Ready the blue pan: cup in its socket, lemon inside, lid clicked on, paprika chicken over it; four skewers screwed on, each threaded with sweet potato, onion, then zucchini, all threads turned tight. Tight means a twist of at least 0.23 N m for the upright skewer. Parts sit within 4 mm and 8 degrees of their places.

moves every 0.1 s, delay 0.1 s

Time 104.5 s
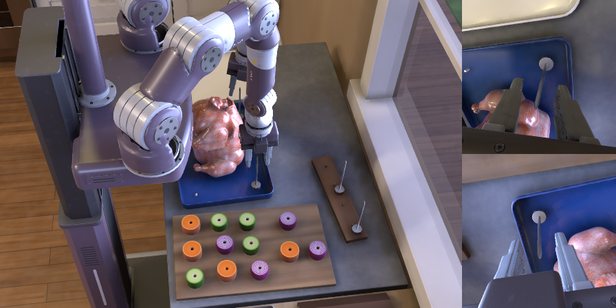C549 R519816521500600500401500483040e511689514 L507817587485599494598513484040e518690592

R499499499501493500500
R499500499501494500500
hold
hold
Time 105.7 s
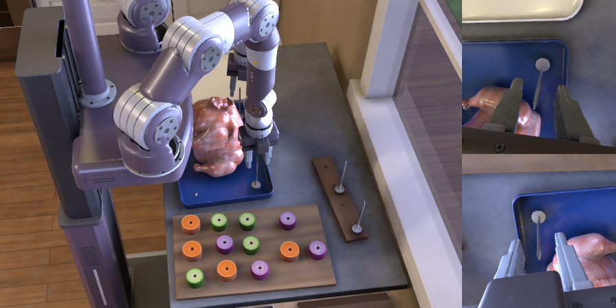C549 R518816520500600501403500474040e511689513 L507816587492600495600508497040e509689589

L498500498500493497500
L498499498501493497500
L498499498501493497500
L498499498501493497500
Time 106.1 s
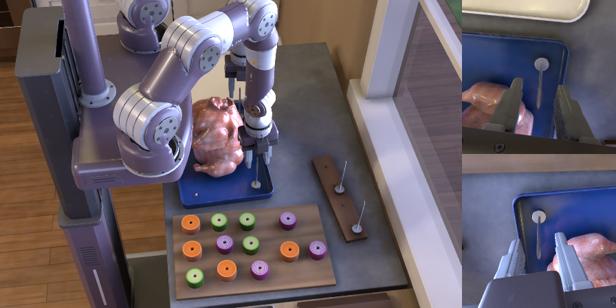C549 R518816521500600501403501474040e511689513 L507817587497600495600503508040e501690586

L498499499501493497500
L499499499501493497500
L499499499500493497500
L499499499501492497500
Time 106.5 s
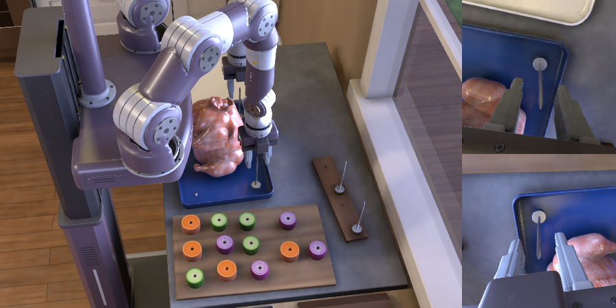C549 R518816521500600501403501474040e511689513 L507817587502600496598499518040e495690583

L499499499502479497500
L500499499504462496500
L500499499503459496500
L499499499501467496500
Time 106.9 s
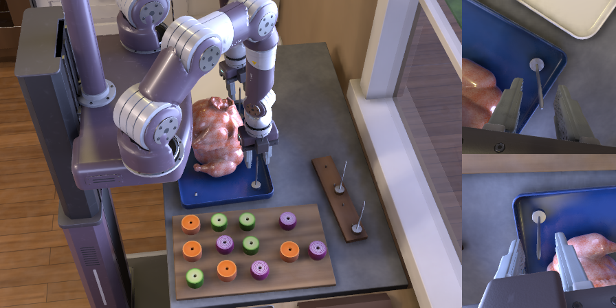C549 R518816521500600501403501474040e511689513 L507817587507600502581493559040e490691579

L500499499500473497500
L500498500500479498500
L500499500500489499500
L499499499
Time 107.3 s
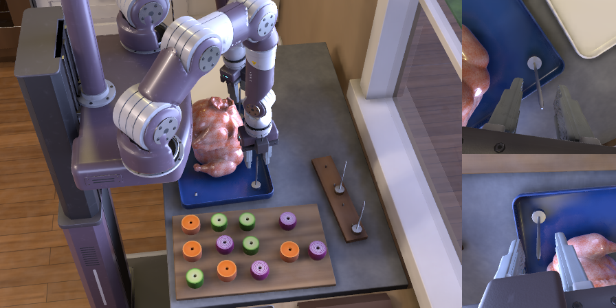C549 R518816521500600501403501474040e511689513 L507817587509599505559490580040e488691577

L499499498500500500500
L499499498500500500500
L499499499
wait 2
Le505499503
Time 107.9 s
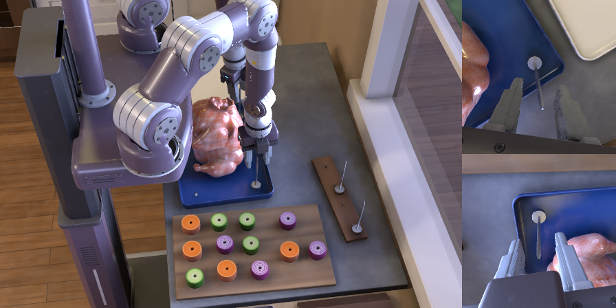C549 R518816521501600501403501474040e511689513 L507817587509599505558490581040e488691577

Le511497506
Le500500500
Le500500500
Le500500500
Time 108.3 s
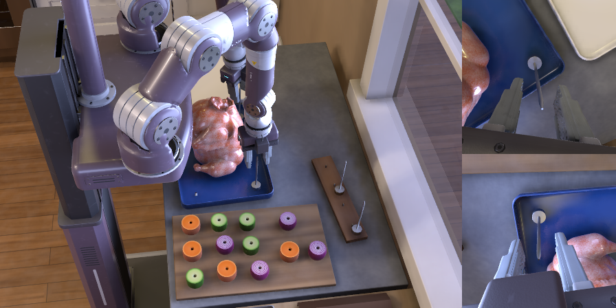C549 R518816521501600501403501474040e511689513 L507817587509599505558491581040e488691577

Le500500500
Le500500500
Le501500501
Le501500501
L499500499500498500500e499501500
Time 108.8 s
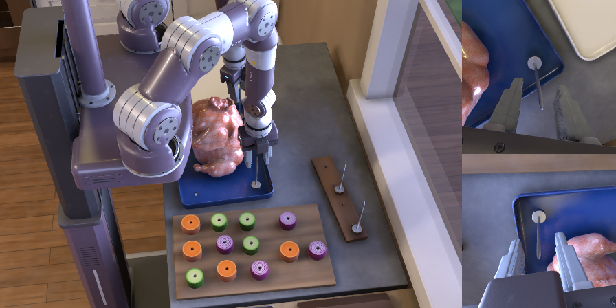C549 R518816521501600501403501474040e511689513 L507817587509599505559491581040e488691577

L499504499499483497500
L499508499498466495500e528503515
L498510498497459495500
L505516494494452493500
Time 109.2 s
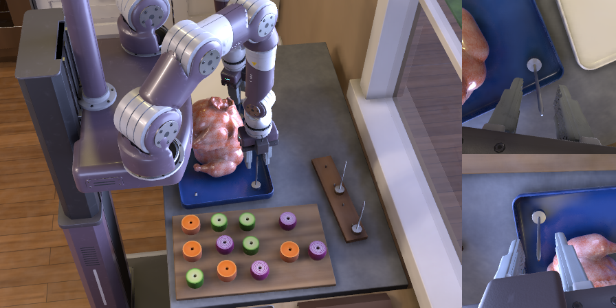C549 R518815521501600501403501474040e511688513 L506816589508599509538489592040e491691579

L505521491491446498500
L502515494490448508500
L500511498489456518500
L499511499485461524500e554516539
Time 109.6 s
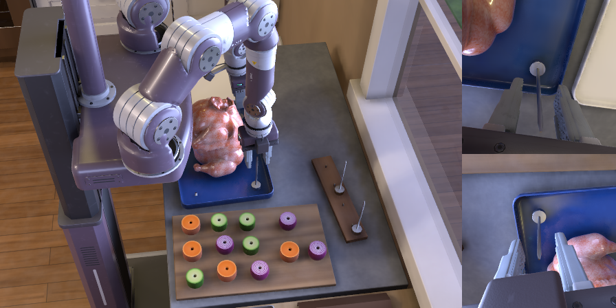C549 R518816521501600501403501474040e511689513 L507824587499600502470498595040e506697586

L500518499484466524500e533529535
L498524502487474521500e512540525
L499526501493487511500
L500525500498496503500
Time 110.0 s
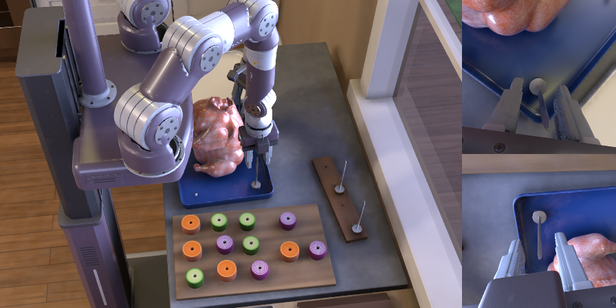C549 R519816521500600500403501474040e511689513 L507833587473593476434500575040e515711596

L500520499
L500515499
L500508499
hold
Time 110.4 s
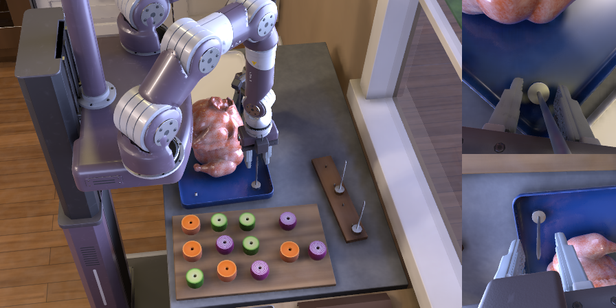C549 R518816520501600501403501474040e511689513 L507841587472593475433500574040e515718596

hold
hold
hold
R499500498501497500500
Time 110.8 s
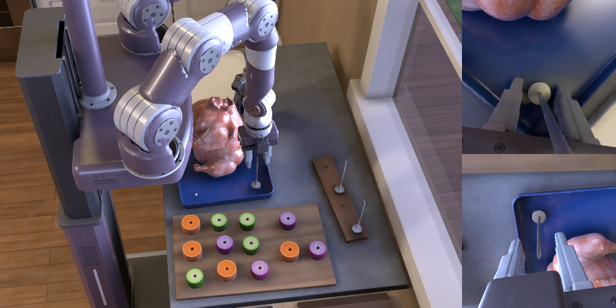C549 R518816521501600501403501474040e511689513 L507841587473593475433500574040e515718596

R499504498504484502500
R499508498507470504500
R499510498509463506500
R500511499509461507500
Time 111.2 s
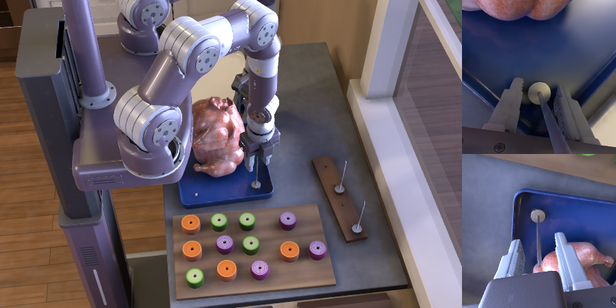C549 R518819520493599508419499441040e512693507 L507841587473593475433500574040e515718596

R500511499508461508500
R499511499507461509500
R499512499506460511500
R499512499504462511500
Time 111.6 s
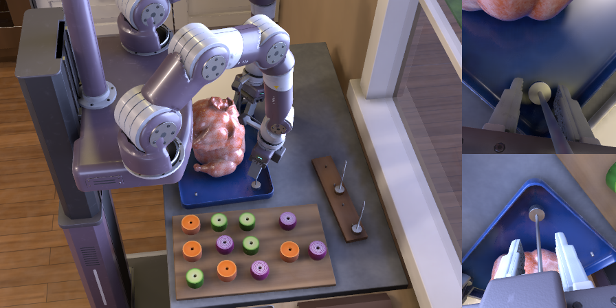C549 R518824521473596509466500406040e519701504 L507841587473593475433500574040e515718596

R499517498502470508500
R499523499501479505500
R499527499500489503500
R499526499
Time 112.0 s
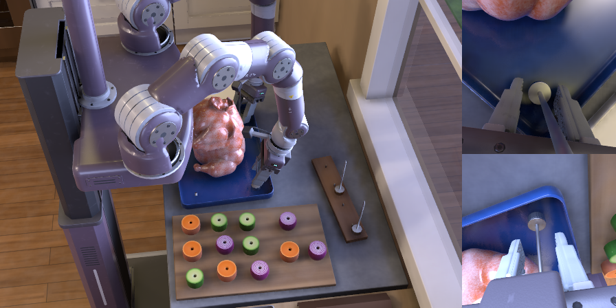C549 R518834520462593500499500400040e521714507 L507841587473593475433500574040e515718596

R499521499
R499514499
R500507500
hold
